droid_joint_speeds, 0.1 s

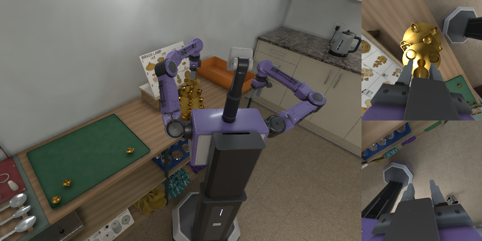R joints 118 68 78 109 -31 -125 60, 456 -309 1029, 0 0 -100, 42 -91 0, 42. L joints 139 12 45 69 -2 -104 -31, 559 107 1111, 0 0 -100, -99 15 0, 44. Torso joints 696. Base. Camera -675 296 1832, 74 -8 -67, -7 -100 4

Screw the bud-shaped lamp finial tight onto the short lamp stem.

[0.00, 0.01, 0.00, 0.00, 0.00, 0.00, 0.00, 0.55, 0.24, -0.29, -0.54, 0.02, 0.47, 0.20, 1.63, 0.53, 0.000, 0.000, 0.000, 0.00]
